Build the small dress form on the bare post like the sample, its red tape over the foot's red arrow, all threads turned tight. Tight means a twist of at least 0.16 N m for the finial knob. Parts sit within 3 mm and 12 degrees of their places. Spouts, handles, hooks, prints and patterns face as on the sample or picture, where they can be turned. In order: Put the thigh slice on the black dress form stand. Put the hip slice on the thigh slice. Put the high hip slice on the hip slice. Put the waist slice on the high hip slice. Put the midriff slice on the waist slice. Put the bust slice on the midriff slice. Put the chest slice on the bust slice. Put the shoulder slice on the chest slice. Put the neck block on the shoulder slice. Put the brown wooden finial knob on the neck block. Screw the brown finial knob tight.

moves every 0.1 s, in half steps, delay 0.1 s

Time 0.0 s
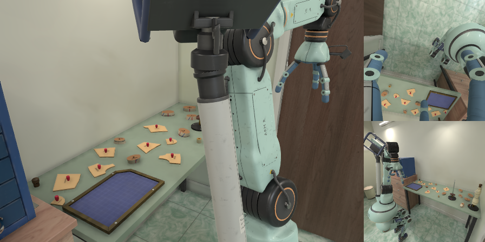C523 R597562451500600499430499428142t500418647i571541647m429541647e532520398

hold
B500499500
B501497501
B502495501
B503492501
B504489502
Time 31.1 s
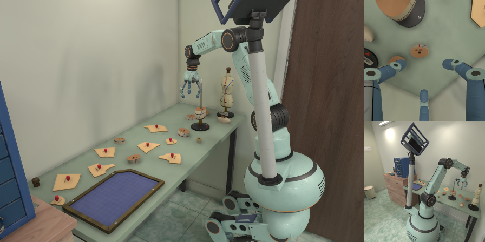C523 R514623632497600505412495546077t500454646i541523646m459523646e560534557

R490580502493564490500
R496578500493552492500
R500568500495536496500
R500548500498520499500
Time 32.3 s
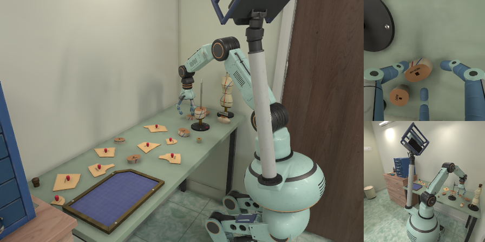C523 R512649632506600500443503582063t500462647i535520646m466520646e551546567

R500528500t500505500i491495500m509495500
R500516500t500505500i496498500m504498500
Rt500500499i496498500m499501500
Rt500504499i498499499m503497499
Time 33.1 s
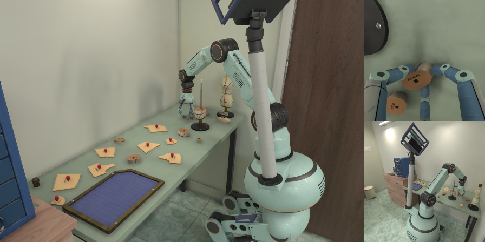C523 R512654632506600500443503582040t500470646i519511644m474518646e550548569

hold
Rm510489496
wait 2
R500484500
R500462500
R502432496500496500500i499500500m508488496
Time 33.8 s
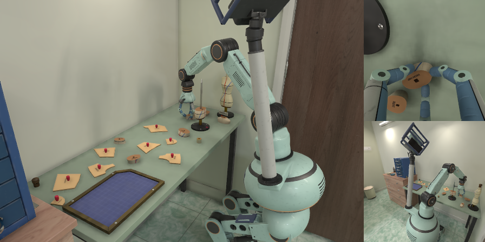C523 R512652632506600500443503582037t500471647i517510643m475517646e550547569

R504408491501490498500
R506394481501482498500
R509388471500472500500
R514386465498464499500
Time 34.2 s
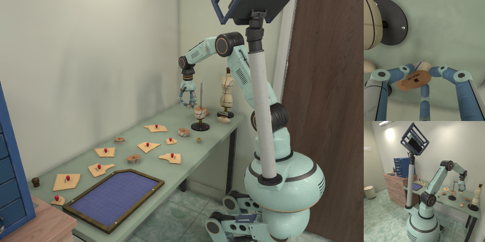C523 R513632629506600501435503576037t500470647i517510643m475516646e554540562

R516388461498462499500
R515388458500460500500
R516390455500458500500
R520392450500456500500
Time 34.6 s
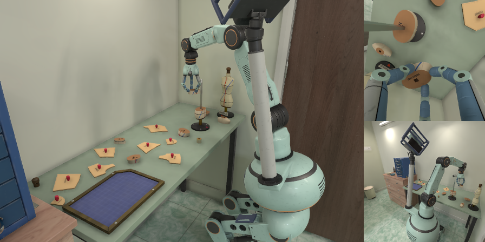C523 R517604619505600503413503550037t500470647i517510643m475516646e564528547

R521396448501456498500
R522400442501460498500
R524406436498462499500t500509496i499499499m507488496
R527420431498466499500
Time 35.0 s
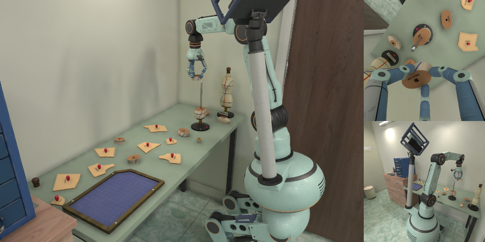C523 R521585608504600505403502524037t500470647i517510643m475516646e570523537

R525440430500472500500
R518486451500482500500t500509497
R509526475498488499500i500501500m507488496
R503538493
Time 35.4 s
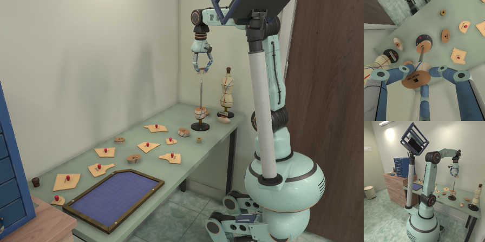C523 R526577596503600506400502506036t500470646i516509643m474516646e579519526

R501530498i500499500
R500516500
hold
hold
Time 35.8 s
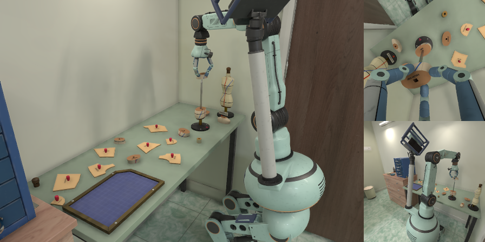C523 R526582595503600505400503504037t500470646i516509643m474515646e580519525

hold
R500500500502498501500
R501500498503494508500
R502500495505492513500
R502502496504494511500
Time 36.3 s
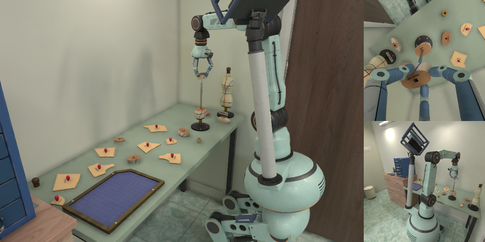C523 R526582595501600506400500502037t500470646i516509643m474515646e581519524

R501508498
R499510502
R500510500
R501510498
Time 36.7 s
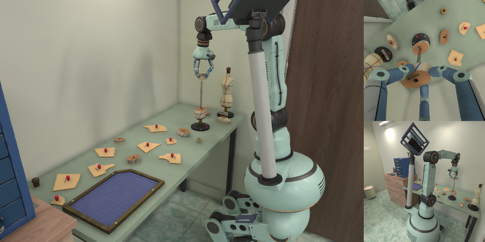C523 R526583595496600508400496500037t500470646i516509643m474515646e582518522

R500510500
R500512500
R500512500
R500510500
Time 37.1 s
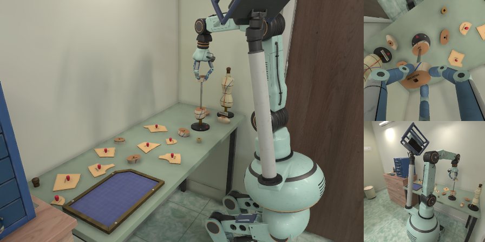C523 R526586595496600508400496500037t500470646i516509643m474515646e582518522

R500510500
R500512500
R500512500
R500510500
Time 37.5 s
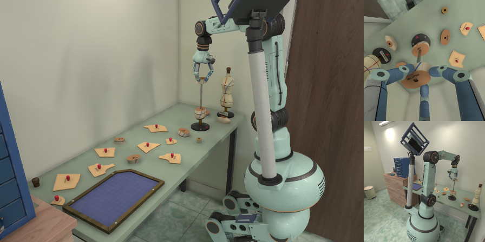C523 R526588595496600508400496500037t500470646i516509643m474515646e582518522

R500510500
hold
hold
R500500500
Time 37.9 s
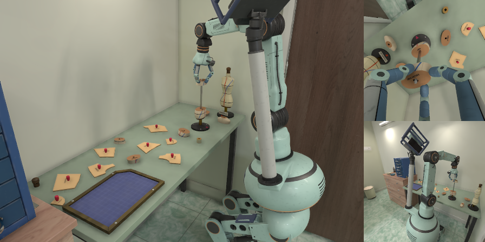C523 R526590595496600508400496500037t500470646i516509643m474515646e582518522

hold
R500502500
R500512500501500498500
R500524500504498495500
R499536497512498492500
R497544497521500488500
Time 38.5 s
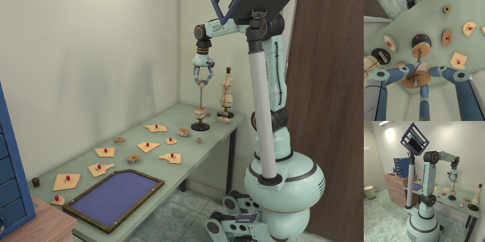C523 R526593595497600509400497499037t500470646i516509643m474515646e582518522

R497546497524500487500i500501500
R497546497524500487500
R499550497521500488500
R499558497518500490500
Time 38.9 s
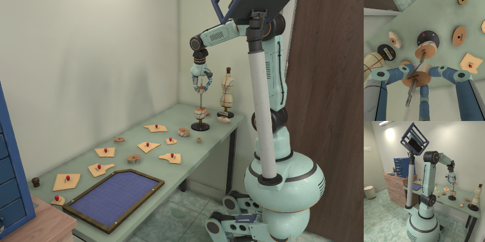C523 R526602594507597525400507499037t500470646i517510643m473515646e584518522

R498572499511500494500
R500582500
R502576501i498498499m509490496
R502566501
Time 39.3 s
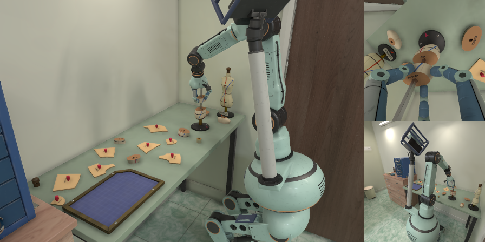C523 R526617594511593534401512500038t500470646i518511643m473514646e580519526

R501544503
R499526502
hold
R502504501m509491496
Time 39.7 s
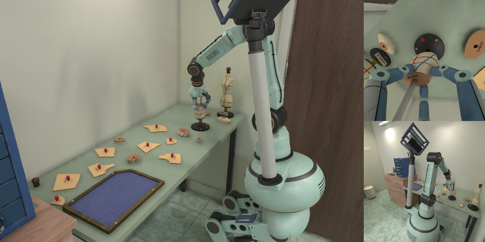C523 R526627594511594534401512499039t500470646i518510643m472514646e576520529

hold
Ri497497499m510492496
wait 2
Rt500504499i498499500m506496499
R500500500t500499500i499500500m500499500
Rt500498500i502501500m498501500
R500496500t500496500i504502500m496502500
R498482495t500490500i514508502m491505500
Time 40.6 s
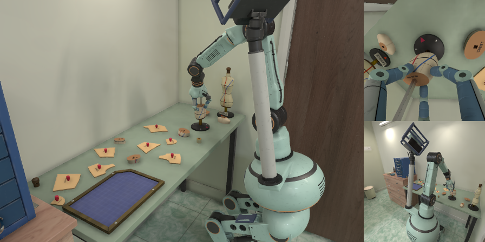C523 R526627594511594534401512499041t500468646i518510643m471515647e576520529

R492464488t500489500i515509503m491506500
R470446480497500501500t500492500i513508503m495504500
R442440474495502502500t500497500i508505502
R407464478494502504500
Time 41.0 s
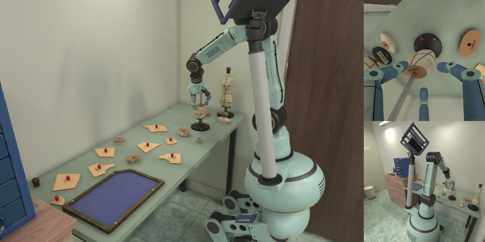C523 R521618591511594533401511500067t500457646i534519646m463521647e578520527

R381494486491502505500
R370514487489502504500i501501500
R369522484489502506500
R373526480488502508500
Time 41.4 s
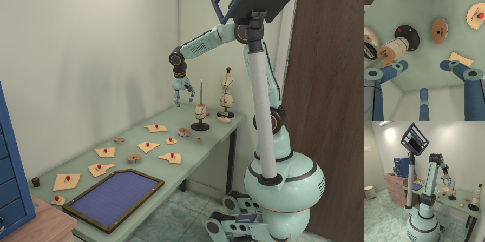C523 R499616588509596527400509501069t500457646i536521647m463521647e565524534

R374528473485504509500
R375528465485504509500
R377530457487504509500
R382530446487502509500
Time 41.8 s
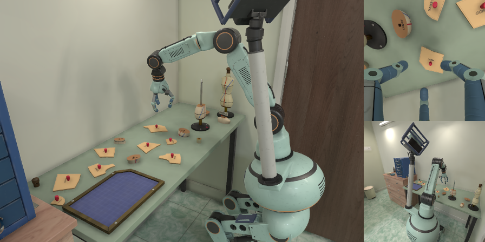C523 R472621582506598517400505503069t500457646i537521647m463521647e546535540

R388530438487502509500
R392532433487504509500
R394536428488504508500
R406542431490502508500
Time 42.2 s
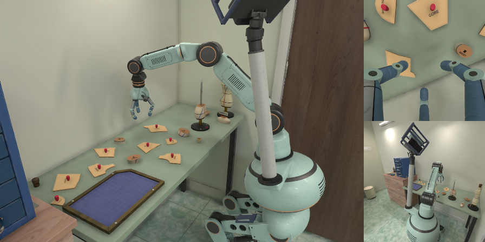C523 R447628568500600508400500506069t500457646i537521647m463521647e529549540

R419548437490502507500
R442554454493502506500
R468558474496500505500
R487546490
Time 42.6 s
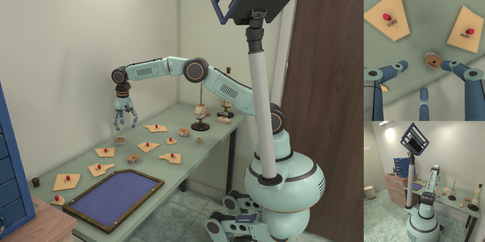C523 R429638555497600502400497508069t500457646i537521647m463521647e516565537

R496532498
hold
hold
R500500500
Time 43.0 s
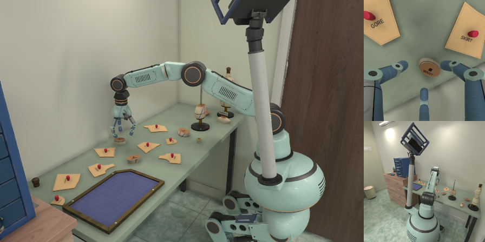C523 R428645554496600501400496507069t500457646i537521647m463521647e514567537

hold
R500504500t500506500i495497500m505497500
R500514500500502500500t500512500i490494500m511494500
R500528500t500512500i490494500
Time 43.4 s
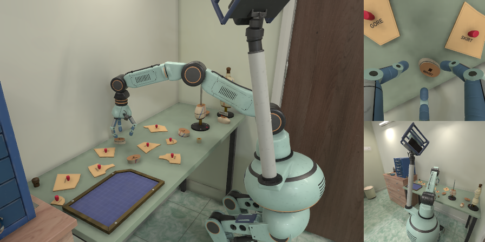C523 R428646554496600501400495507064t500460646i535520647m465520647e514567537

R500538500500502500500t500512500i489494500m511494500
R500538500t500512500i489494500m511494500
R500528500t500501500i498498499m503499499
R500518500t500504498i493496497m507496497
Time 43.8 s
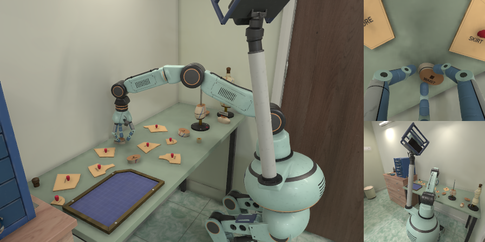C523 R428654554495600501400495509036t500476647i524513647m476512647e513570537

Rt500504498i491496496m509496496
Rt500506498i490495497m510495497
Rt500505499i489496497m511496497
Rt500503499i488496496m512496496
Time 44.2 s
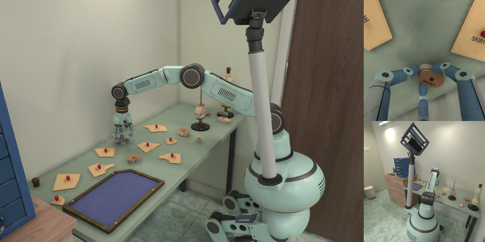C523 R428655554495600501401495509032t500480644i524510646m476510646e513570537

R500504500
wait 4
R500484500
R502462501m512498496
R512432503500506500500
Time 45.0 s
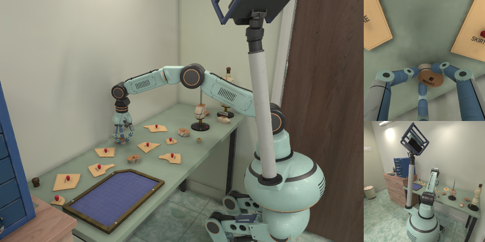C523 R428654554495600501400495509031t500481644i524510646m477509646e513570537

R528412511500514500500
R551406523500528500500
R573412533500540500500
R586420537500546500500
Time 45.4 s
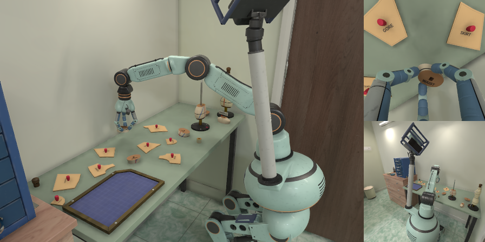C523 R434637556495600501402495520031t500481644i524510646m477509646e520558537

R592424539501552498500
R594430540499556497500
R596432541499560497500
R597432544501564498500
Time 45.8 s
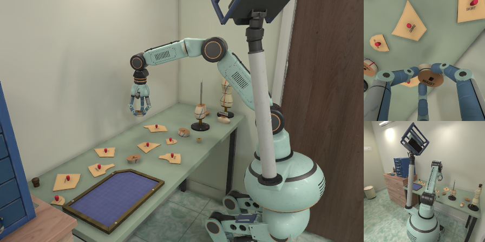C523 R453620564496600503416495555031t500481644i524510646m477509646e537540539

R595432543501564498500
R596434541498564499500
R596434541500566500500
R597434542501566498500
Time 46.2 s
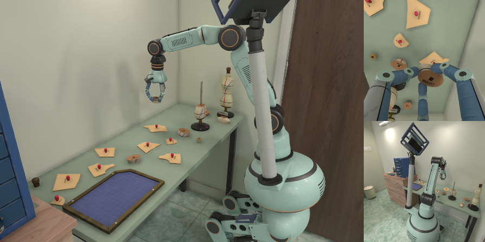C523 R477604575497600505457495590031t500481644i524510646m477509646e559527536

R595434543499564497500i488498496
R595434543499562497500
R595434543501560498500
R597436544501558498500
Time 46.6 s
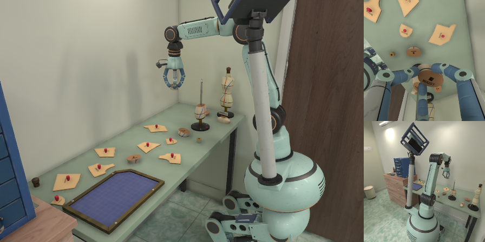C523 R498590584500600505503495600031t500481644i524510646m477509646e571522532

R598438545501554498500
R595446543501546498500
R587458540501540498500
R566490530501530498500
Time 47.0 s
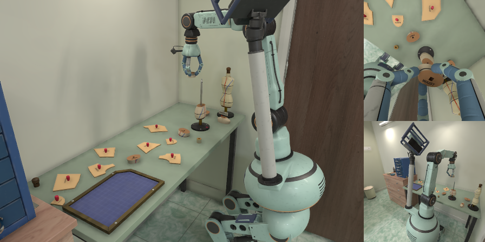C523 R516578591502600505536495593031t500481644i524510646m477509646e577520528

R541522521499520497500
R519532511
R506528505501502498500
R500514500
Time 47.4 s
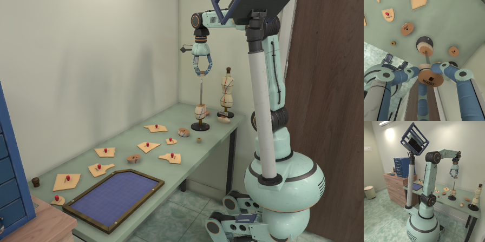C523 R526581596503600504551495586031t500481644i524510646m477509646e579519526

hold
hold
Rm513499496
R500502500
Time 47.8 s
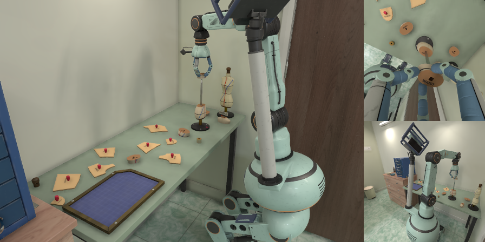C523 R526582596504600505551494586031t500481644i524510646m477509646e579519526

R500506500503500499500
R499510502503500497500m512498496
R500510500503498497500
R500512500
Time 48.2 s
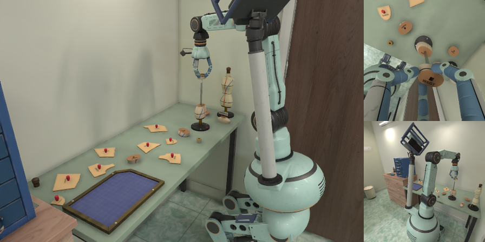C523 R526583596505600506550492586031t500481644i524510646m477510646e579519526

R500510500
R500510500
R500512500
R500512500
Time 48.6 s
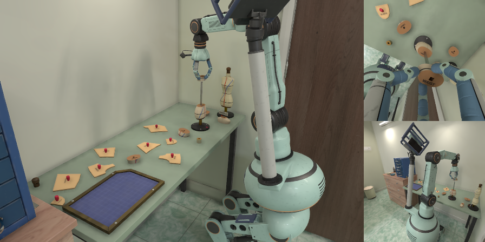C523 R526586596505600507550491586031t500481644i524510646m477510646e579519526

R500512500
R500510500
R500510500
R500512500i487498496
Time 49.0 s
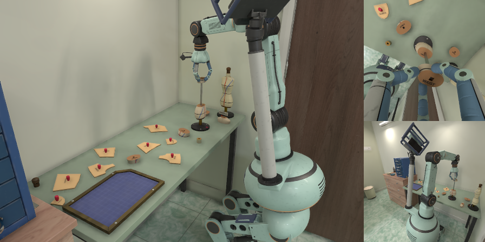C523 R526588596505600507550491586031t500481644i524510646m477510646e579519526

R500512500
R500510500
R500508500
hold
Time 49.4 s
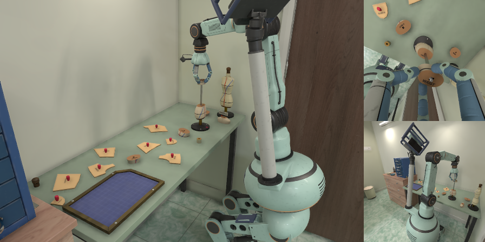C523 R526591596505600507550491586031t500481644i524510646m477510646e579519526

R500502500
hold
hold
R500512500503502499500
R498528499508502497500
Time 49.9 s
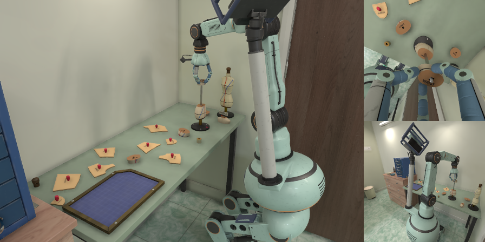C523 R526591596505600507550491586031t500481644i524510646m477510646e579519526

R499540497515502491500
R499544497521500488500
R497546497524500485500
R498550495526500486500
